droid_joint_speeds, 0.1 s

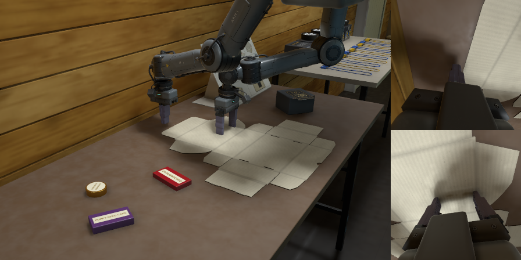R joints -3 1 -44 86 13 -83 31, 309 3 15, 0 0 -100, -1 -100 0, 80. L joints 25 -2 -16 54 -30 -79 -45, 519 104 29, -4 0 -100, -100 0 4, 0. Torso joints 574. Base. Camera -396 1234 611, 52 -76 -39, -82 -57 1

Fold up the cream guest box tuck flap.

[0.00, 0.00, 0.00, 0.00, 0.00, 0.00, 0.00, 0.15, 0.01, -0.01, -0.01, -0.02, 0.01, 0.01, 0.00, 1.00, 0.000, 0.000, 0.000, 0.00]
